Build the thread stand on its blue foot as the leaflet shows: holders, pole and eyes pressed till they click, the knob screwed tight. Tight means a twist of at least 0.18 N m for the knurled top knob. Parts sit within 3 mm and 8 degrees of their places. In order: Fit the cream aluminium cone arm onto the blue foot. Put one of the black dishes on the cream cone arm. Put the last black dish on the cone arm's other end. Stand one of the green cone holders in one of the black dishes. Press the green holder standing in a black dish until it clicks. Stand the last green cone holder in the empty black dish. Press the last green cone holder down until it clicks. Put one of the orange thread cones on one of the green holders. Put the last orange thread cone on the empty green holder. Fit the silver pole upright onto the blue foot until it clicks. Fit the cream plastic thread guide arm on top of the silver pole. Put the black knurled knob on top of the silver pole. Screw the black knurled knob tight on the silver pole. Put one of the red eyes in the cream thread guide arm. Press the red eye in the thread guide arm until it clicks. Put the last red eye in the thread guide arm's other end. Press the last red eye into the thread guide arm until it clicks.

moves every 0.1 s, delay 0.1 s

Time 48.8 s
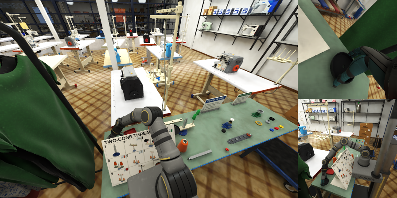C540 R429689342500600500411500455080t513490603i518584605m503584605e503591329

R505467507500504500500
R510457513500509500500
R515447520500514500500
R518441525500518500500
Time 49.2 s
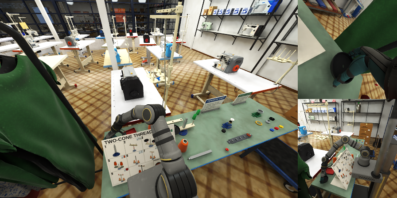C540 R431678346500600500408500461080t513490603i518585605m503585605e507582326

R520437527500520500500
R521435529500521500500
R522435529500522500500
R523437530499522500500
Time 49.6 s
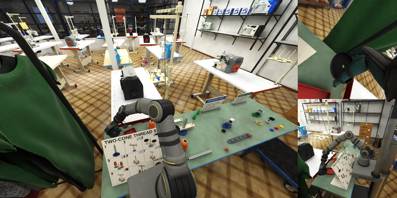C540 R437658354500600501402500483080t513490603i518585605m503585605e513570319

R523440529499522500500
R526446530500522500500
R535456529500520500500
R546468528500519500500
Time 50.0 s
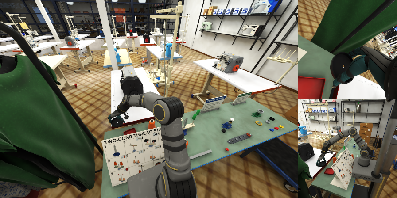C540 R445641363500600500400500506080t513490603i518585605m503585605e517562310

R557480518500519500500
R564490507500520500500
R568496495500521500500
R569499488500521500500
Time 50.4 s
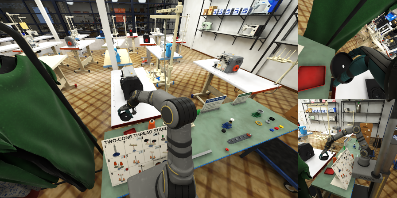C540 R463636367499600500404499527080t513490603i518585605m503585605e523555301

R568500485500521500500
R563500484499519499500
R553500486499516499500
R542500488499512499500
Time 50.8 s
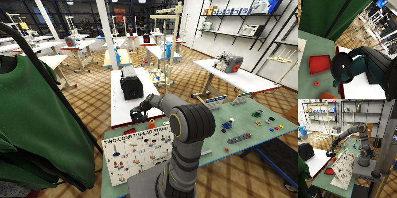C540 R483636363500600500411499546080t513490603i518585605m503585605e525550288

R527500493500508500500
hold
hold
hold
